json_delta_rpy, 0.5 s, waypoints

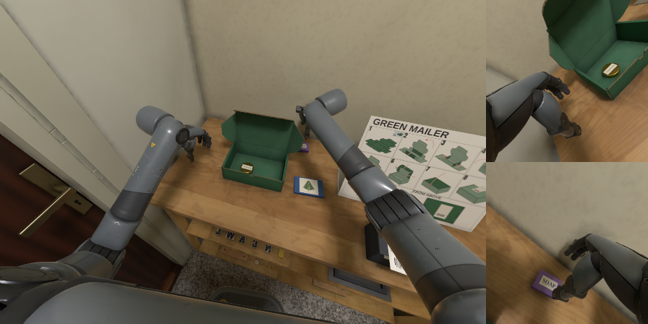R 765 -169 113, 1 5 -100, 100 -6 1, 74, tips 16 1 123, 28 92 125, 6 92 124, -17 92 121. L 562 237 127, -1 1 -100, -93 37 1, 69, tips 16 -4 124, 27 -89 125, 6 -90 125, -16 -90 121. Base. Head 8 50. Camera 127 12 617, 64 9 -77, 14 -99 0

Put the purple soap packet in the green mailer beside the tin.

{"right": {"position": {"x": -5.2, "y": -21.4, "z": -0.1}, "rotation": {"roll": 7.5, "pitch": -0.7, "yaw": 1.5}, "grip": 0.78, "thumb": {"thumb_x": 0.2, "thumb_y": 0.4, "thumb_z": 0.0}, "index": {"index_x": -0.1, "index_y": 0.0, "index_z": 0.0}, "middle": {"middle_x": 0.0, "middle_y": -0.4, "middle_z": 0.0}, "ring": {"ring_x": 0.0, "ring_y": 0.8, "ring_z": 0.0}}, "left": {"position": {"x": -0.1, "y": -0.8, "z": 0.3}, "grip": 0.73, "thumb": {"thumb_x": 0.1, "thumb_y": 0.2, "thumb_z": 0.0}, "index": {"index_x": -0.4, "index_y": -0.3, "index_z": 0.0}, "middle": {"middle_x": 0.0, "middle_y": -0.2, "middle_z": 0.0}, "ring": {"ring_x": 0.3, "ring_y": -0.2, "ring_z": 0.0}}, "head": {"pan": 0.1, "tilt": 0.0}}
